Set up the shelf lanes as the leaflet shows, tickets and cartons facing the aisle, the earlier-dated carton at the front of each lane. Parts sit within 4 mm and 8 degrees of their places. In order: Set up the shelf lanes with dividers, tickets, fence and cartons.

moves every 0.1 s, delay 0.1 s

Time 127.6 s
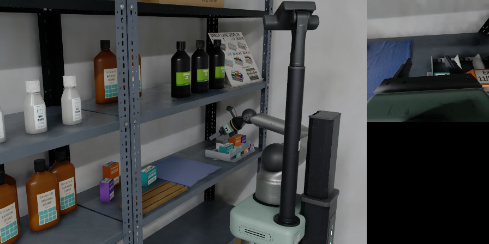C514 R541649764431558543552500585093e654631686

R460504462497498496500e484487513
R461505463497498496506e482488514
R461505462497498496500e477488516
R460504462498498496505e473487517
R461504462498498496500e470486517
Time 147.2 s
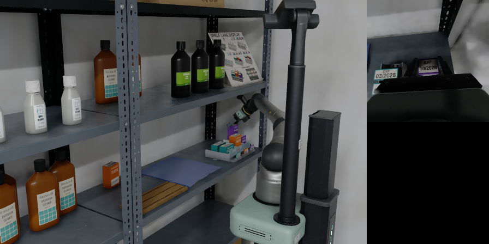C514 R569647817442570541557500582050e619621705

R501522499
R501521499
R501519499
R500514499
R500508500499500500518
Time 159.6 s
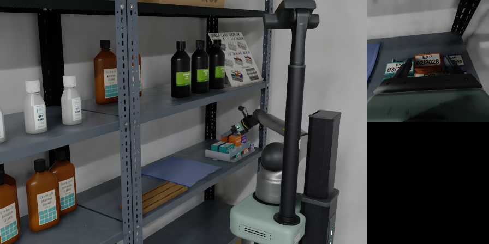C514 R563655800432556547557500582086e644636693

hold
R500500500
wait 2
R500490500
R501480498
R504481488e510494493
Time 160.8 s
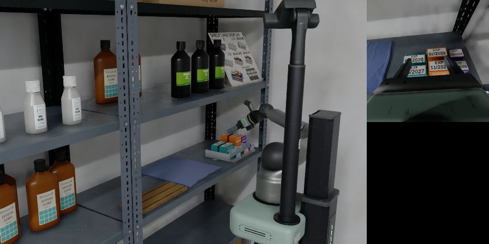C514 R569644783432556548558500582086e656632684

R517491453e529501465
R518491454e526503465
R517492456
R515492461
R511494470
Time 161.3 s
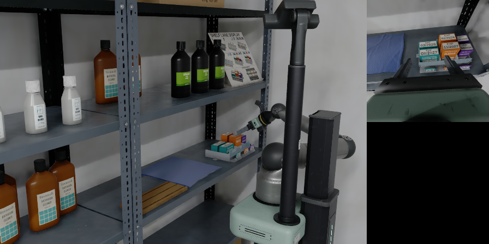C514 R579639758432556548558500582086e672631664

R508497480
R504498490
R501499497
hold
hold
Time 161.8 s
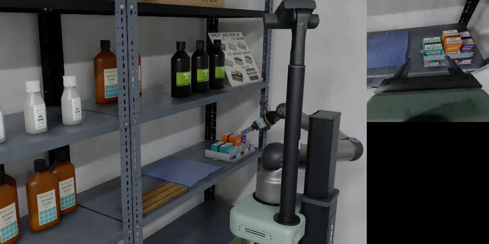C514 R582638751432556547557500582086e677631656

hold
hold
hold
hold
hold
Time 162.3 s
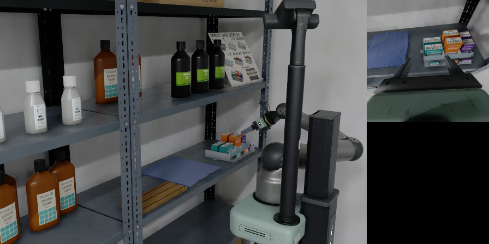C514 R582638751432556547557500582086e677631656

hold
hold
hold
hold
hold
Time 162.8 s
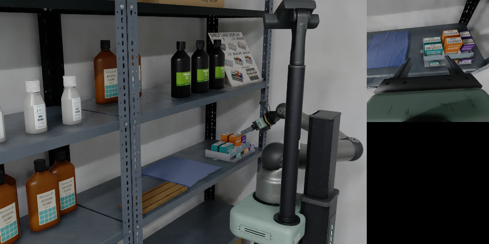C514 R582638751432556547557500582086e677631656

done
